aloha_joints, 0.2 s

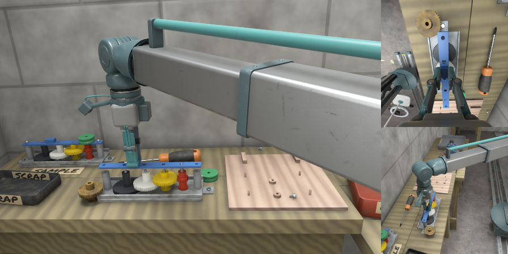R joints -43 94 230 230 0 -94 133, 723 624 80, 0 0 -100, 100 -1 0, 15. Torso joints 634. Base. Camera 104 440 381, 93 8 -35, 7 -100 -5
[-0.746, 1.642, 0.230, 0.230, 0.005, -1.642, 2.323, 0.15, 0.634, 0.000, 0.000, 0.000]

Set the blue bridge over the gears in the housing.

[-0.746, 1.633, 0.230, 0.230, 0.005, -1.632, 2.323, 0.06, 0.634, 0.000, 0.000, 0.000]
